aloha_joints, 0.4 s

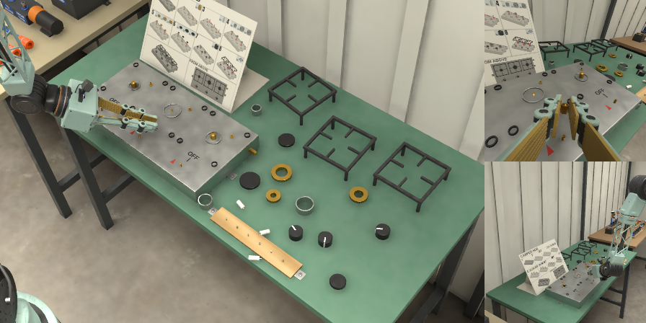R joints -47 50 120 -87 59 -12, 698 288 107, 65 -56 -52, -65 -76 0, 16. Torso joints 147. Camera 22 -810 1435, 43 46 -78, 67 -74 -6
[-0.816, 0.875, 2.091, -1.514, 1.030, -0.201, 0.09, 0.147]

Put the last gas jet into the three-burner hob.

[-0.949, 1.050, 1.983, -1.465, 1.365, -0.106, 0.00, 0.147]
